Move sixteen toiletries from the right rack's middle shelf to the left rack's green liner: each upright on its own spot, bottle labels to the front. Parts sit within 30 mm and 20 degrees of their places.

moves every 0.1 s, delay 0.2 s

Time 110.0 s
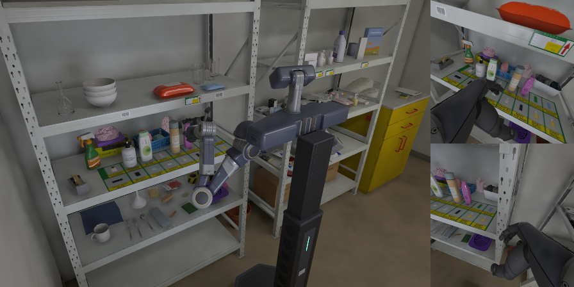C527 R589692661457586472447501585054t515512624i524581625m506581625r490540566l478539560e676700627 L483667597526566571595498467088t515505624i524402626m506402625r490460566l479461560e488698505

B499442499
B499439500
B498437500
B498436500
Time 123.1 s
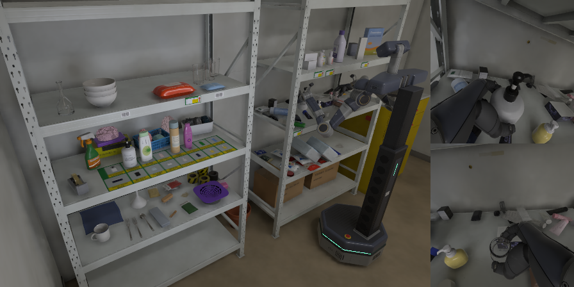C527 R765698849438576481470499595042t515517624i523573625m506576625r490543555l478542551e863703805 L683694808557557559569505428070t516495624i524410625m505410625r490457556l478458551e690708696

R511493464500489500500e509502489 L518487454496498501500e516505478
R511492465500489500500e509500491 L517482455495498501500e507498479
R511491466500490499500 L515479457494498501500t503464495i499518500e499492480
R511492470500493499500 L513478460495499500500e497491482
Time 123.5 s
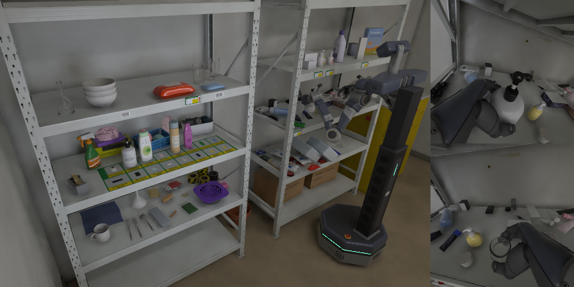C527 R769696833442576472456499590042t515517624i523573625m506576625r490543555l478542551e867706798 L690690788555560558571503430070t516495624i523410625m505410625r490457556l478458551e700713685

R509493474500495500500 L511479465497500500500e498493483
R507494478 L510483471e500493486
R506496483499498500500 L508487478e501495489
R504498491 L504492488e500497494
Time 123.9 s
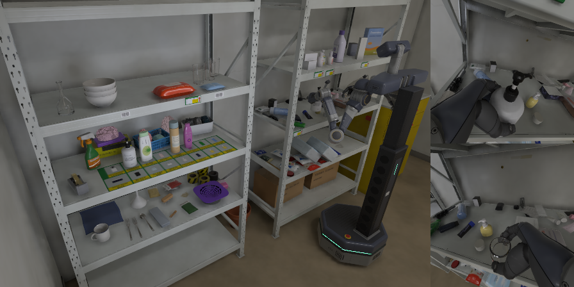C527 R773693820445577467447499585042t515517624i523573625m506576625r490543555l478542551e871706794 L695682771553564556573500431070t516495625i523410626m505410625r490457556l478458551e700711677

Lt502464494m501518497e499499498
R501499500
hold
Rt501534490
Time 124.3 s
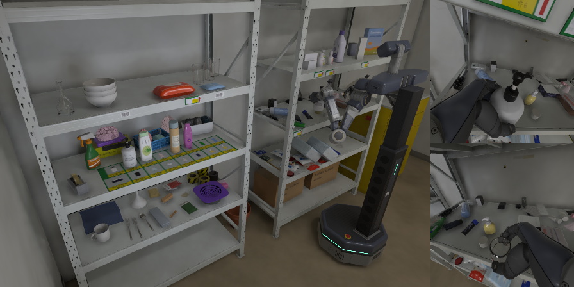C527 R774692817446577465446500584042t515517624i523573625m506576625r490543555l478542551e871706792 L697680767553564555572500431070t515495624i523410626m506410625r490457556l478458551e701709674

hold
B499502500
L501498498 B494509500
B488520500
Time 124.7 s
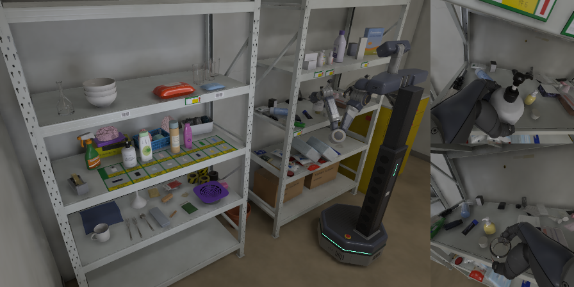C527 R774692817446577465446500584042t514517624i523573625m506576625r490543555l478542551e871706792 L697680767553564555572499431070t514495624i524410626m506410625r490457556l478458551e701709674

R499498495501500500500 B482530500
B478539500
B473546500
Lt505464495 B470551500
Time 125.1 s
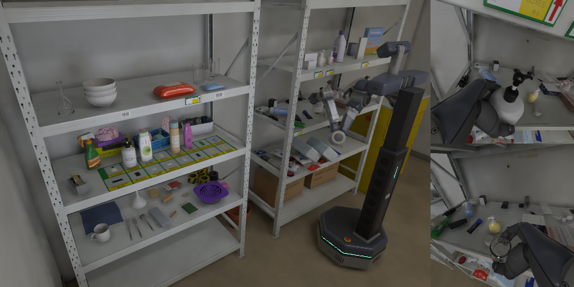C527 R770692807445576465446500584042t514517624i523573625m506576625r490543555l478542551e867706784 L692680758553565555572499431070t514495624i524410626m506410625r490457556l478458551e697709665

B469553500
B468554500
B469553500
B470550500
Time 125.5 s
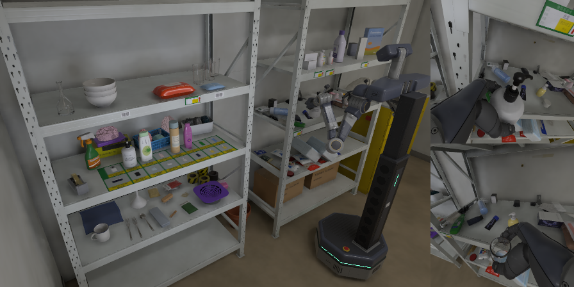C527 R757692782446577466446500584042t514517624i523573625m506576625r490543555l478542551e856706761 L679680733553564555572500431070t515495625i524410626m506410625r490457556l478458551e686709643

B473546501
B477539501
Rt504534491 B482531500
B488521500
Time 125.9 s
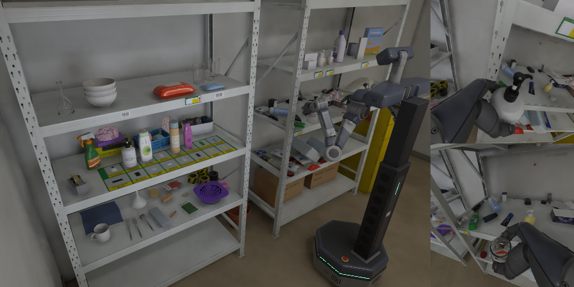C527 R745692759446577466446499584042t514517624i523573625m506576625r490543555l478542551e844706738 L667680710553564555572500431070t515495625i524410626m506410625r490457556l478458551e674709619

B494511500
hold
B500503500
B500507500
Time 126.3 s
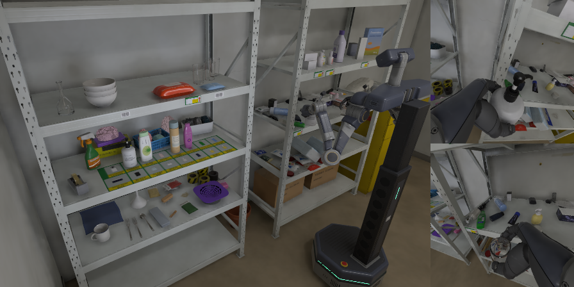C527 R741692751446577466446499584042t515517624i523572625m506576625r490543555l478542551e838706727 L663680701553564555572500431070t515495625i524410626m506410625r490457556l478458551e668709609

B500511500
B500515500
B500519500
B501523500
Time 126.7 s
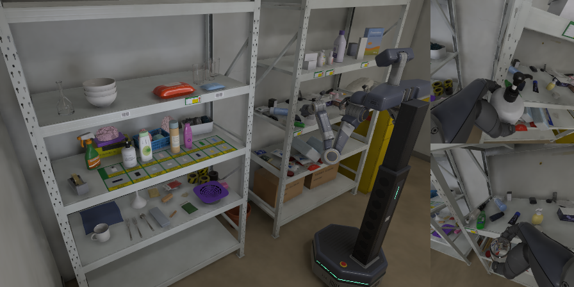C527 R739692751446576465446500584042t515517624i523572625m506576625r490543555l478542551e836706726 L661680701553565555572499431070t515495625i524410626m506410625r490457556l478458551e666709607

B501526500
B501529500
B501532500
B501536500
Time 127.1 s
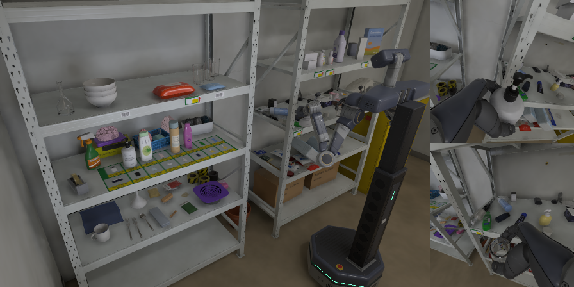C527 R729692745446577465446500584042t515517624i523572625m506576625r490543555l478542551e827706721 L652680695553564555572499431070t515495625i524410626m506410625r490457556l478458551e657709602

R500499497 B501539500
B501542500
B501545500
B501548500
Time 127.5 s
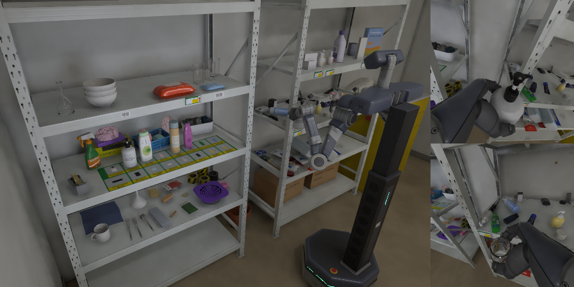C527 R715692736446577465446500584042t515517624i523572625m506576625r490543555l478542551e814706713 L638680687553564555572499431070t515495625i524410626m506410625r490457556l478458551e644709594

B501550500
B501552500
B501555500
B501558500
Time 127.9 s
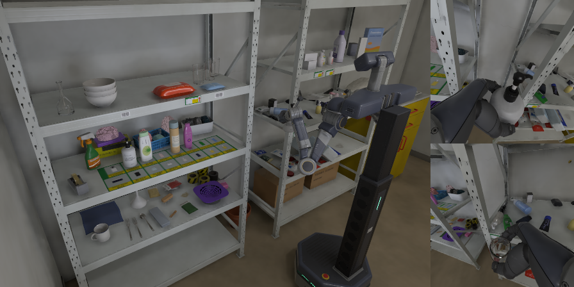C527 R696692725446577465446500584042t515517624i523572625m506576625r490543555l478542551e796706702 L619680675553564555572499431070t515495625i524410626m506410625r490457556l478458551e626709583

B501560500
B501561500
B502562500
B502564500
